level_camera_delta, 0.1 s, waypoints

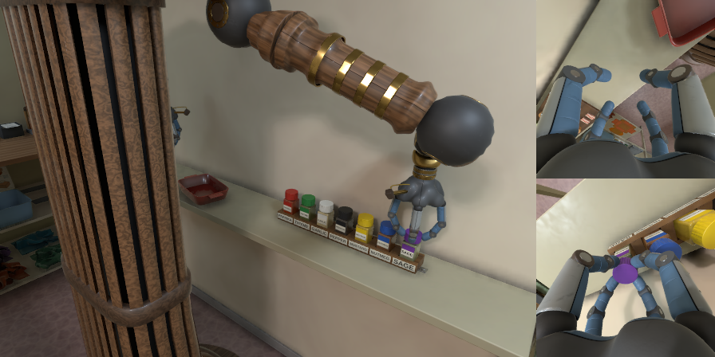R 429 558 927, -1 100 0, 40 0 92, 40, tips 0 -28 178, 27 -1 177, 1 31 178, -32 1 178. L -464 497 1591, 0 100 0, 76 0 -65, 75, tips 0 47 179, 47 0 179, 0 -47 179, -47 0 179. Base. Camera 1531, 0 39 92, 100 -1 0

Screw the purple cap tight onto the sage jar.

R499502501499572499486t500517491i478502488m498474487r525500487 L500500500t500500500i500500500m500500500r500500500 B500501500
